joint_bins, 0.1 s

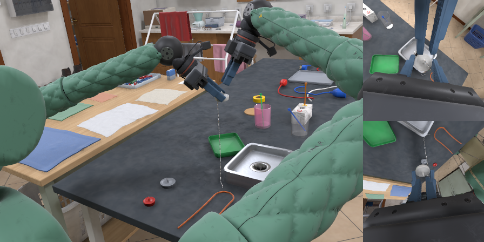R joints 108 34 -90 78 -48 94 -73, 838 -108 335, -27 42 -86, -84 -54 0, 13. L joints 93 30 -74 97 96 -62 -2, 828 -91 291, 24 -66 -71, -94 -34 0, 43. Torso joints 530. Camera -144 -438 646, 82 42 -39, 41 -91 -10

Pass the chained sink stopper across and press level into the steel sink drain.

128 128 128 128 128 128 128 29 128 128 128 128 128 128 128 82 128
